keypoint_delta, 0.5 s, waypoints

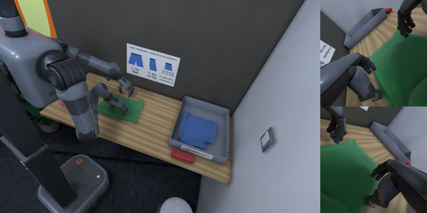R -173 897 857, -1 100 -1, 100 1 1, 57, tips 17 10 124, 27 83 125, 6 84 125, -16 84 121. L -155 893 1049, -1 100 2, -96 -1 29, 57, tips 17 -10 123, 27 -83 124, 6 -83 124, -16 -84 121. Base. Camera 954, 9 69 72, 99 -14 0

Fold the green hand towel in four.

R488508498497500505506500495t500500500i500500500m500500500r500500500 L508508495500501506504501491t500500500i500500500m500500500r500500500 B500500500
